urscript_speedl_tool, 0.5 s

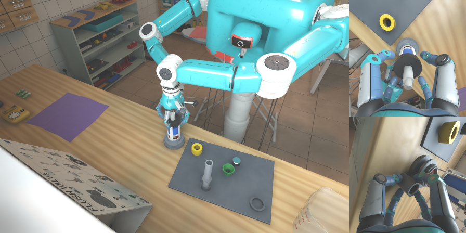R -26 650 619, -11 77 -63, -69 -52 -51, 34, tips 0 -24 122, 24 0 121, 0 24 122, -21 0 121. L -25 539 551, 0 100 -1, -37 -1 -93, 71, tips 0 43 123, 42 0 123, 0 -42 123, -42 0 123. Camera 677, -2 69 72, 100 3 0

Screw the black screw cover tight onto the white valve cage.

speedl(in_tool([0.000, 0.000, 0.000, 0.00, 0.00, 0.00]), a=5) # right
rq_move(218) # right
set_thumb([0.000, 0.000, 0.000]) # right
set_index([0.004, -0.002, 0.001]) # right
set_middle([0.000, 0.002, 0.001]) # right
set_ring([-0.003, 0.000, 0.000]) # right
speedl(in_tool([0.000, 0.001, 0.001, 0.00, 0.00, -0.08]), a=5) # left
rq_move(147) # left
set_thumb([0.000, -0.024, 0.000]) # left
set_index([-0.025, 0.000, 0.002]) # left
set_middle([0.000, 0.025, 0.002]) # left
set_ring([0.025, 0.000, 0.002]) # left
